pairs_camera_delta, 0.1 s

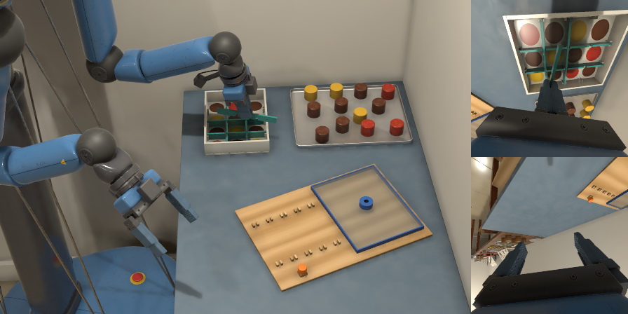R -117 146 1523, 66 74 11, 55 -58 60, 94. L 27 -114 1995, 23 63 74, 20 -78 60, 3. Base. Camera 1358, -4 -74 -68

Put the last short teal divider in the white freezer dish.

R: position x=+0 y=+0 z=+0 | L: position x=-17 y=-36 z=+42 rotation rx=+1.4 ry=-3.6 rz=-5.8 grip=-3 | base forward=+0 left=+0 turn_left=+0.0
